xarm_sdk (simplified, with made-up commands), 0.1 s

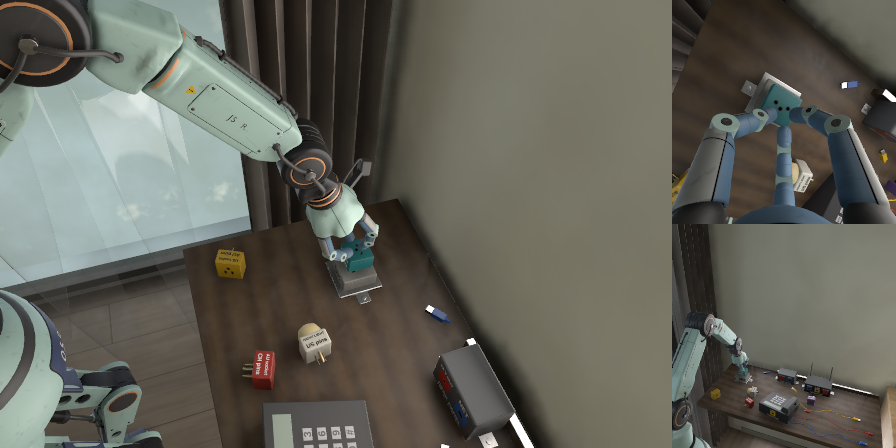R 563 -151 109, 34 -11 -93, -21 -98 4, 17, tips 0 -18 146, 14 8 146, -14 8 146. Base. Camera 210 -587 847, 37 51 -78, 84 -54 4
arm.set_servo_cartesian([562.6, -151.1, 109.4, 177.7, -21.1, -11.6])
arm.set_gripper_position(102)
arm.move_thumb(0.0, -18.1, 146.2)
arm.move_index(13.7, 7.6, 145.9)
arm.move_middle(-13.7, 8.1, 145.6)
base.move(0.0, 0.0, 0.0)

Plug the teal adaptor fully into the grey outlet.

arm.set_servo_cartesian([567.8, -148.9, 106.9, 178.8, -11.7, -11.9])
arm.set_gripper_position(131)
arm.move_thumb(0.0, -18.8, 146.8)
arm.move_index(16.8, 9.3, 147.0)
arm.move_middle(-16.8, 10.0, 146.8)
base.move(-0.1, 0.0, 0.0)
